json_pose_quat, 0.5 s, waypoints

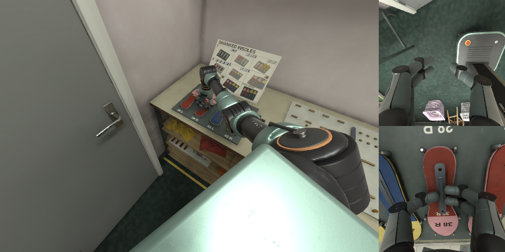R 585 -504 874, 0 0 -100, 95 31 0, 9, tips 0 -14 129, 12 13 131, -12 13 131. L 207 290 774, -3 13 -99, -11 -99 -12, 30, tips 0 24 145, 12 -23 147, -12 -23 147. Base. Head -36 52. Camera 113 -45 1512, 50 -36 -79, -59 -81 0
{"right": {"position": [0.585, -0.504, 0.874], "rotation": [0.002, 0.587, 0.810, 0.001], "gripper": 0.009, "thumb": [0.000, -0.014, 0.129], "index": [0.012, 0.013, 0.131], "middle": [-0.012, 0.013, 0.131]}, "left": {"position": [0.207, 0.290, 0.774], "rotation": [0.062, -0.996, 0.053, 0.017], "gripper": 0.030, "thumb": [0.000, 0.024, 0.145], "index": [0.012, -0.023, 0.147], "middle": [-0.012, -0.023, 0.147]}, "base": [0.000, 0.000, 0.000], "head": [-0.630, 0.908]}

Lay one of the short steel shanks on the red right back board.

{"right": {"position": [0.585, -0.504, 0.870], "rotation": [0.002, 0.586, 0.810, 0.001], "gripper": 0.000, "thumb": [0.000, -0.010, 0.127], "index": [0.012, 0.010, 0.130], "middle": [-0.012, 0.010, 0.130]}, "left": {"index": [0.012, -0.023, 0.146], "middle": [-0.012, -0.023, 0.146]}, "head": [-0.617, 0.910]}
